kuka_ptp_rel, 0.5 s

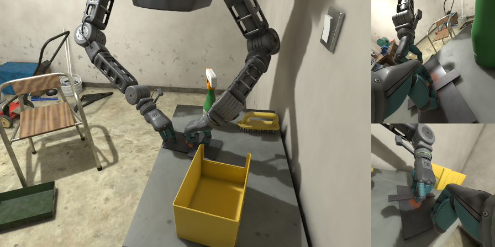R joints 38 4 -98 72 -157 11 -140, 307 241 17, -13 40 -91, 45 84 30, 0, tips 21 44 80, 17 47 124, 6 44 74, -10 40 66. L joints -30 26 10 104 66 -74 -88, 265 317 5, -1 -1 -100, -24 97 0, 11, tips 18 -28 107, 18 -63 108, 6 -44 64, -10 -41 57. Torso joints 598. Base. Camera 900 729 595, -68 -49 -55, -58 81 -2

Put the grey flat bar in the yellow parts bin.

R: PTP_REL {A1 0.06, A2 -0.01, A3 -0.10, A4 -0.19, A5 0.08, A6 -0.20, A7 0.00}
L: PTP_REL {A1 0.88, A2 1.89, A3 1.14, A4 4.71, A5 0.78, A6 -3.19, A7 5.13}
L: GRIP(0.0)
L: SET_middle({middle_x 0.0, middle_y -1.0, middle_z -0.6})
L: SET_ring({ring_x 0.0, ring_y -1.0, ring_z -0.7})
